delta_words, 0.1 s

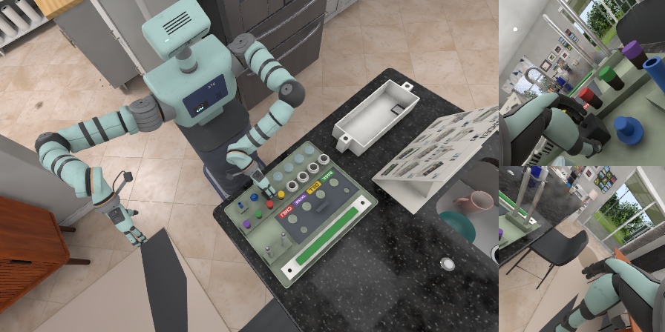R -436 716 150, 0 100 0, 44 0 -90, 81, tips 13 -10 103, 18 89 104, 3 90 105. L -56 950 322, 22 96 -19, -71 29 64, 46, tips 13 -9 105, 20 -67 105, 5 -67 105. Base. Camera 1904, -12 90 42, 99 13 0

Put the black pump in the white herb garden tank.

R right 0 L down 7 away 1 tipaway 0 close 8t500497500i500505500m500505500 B500500500
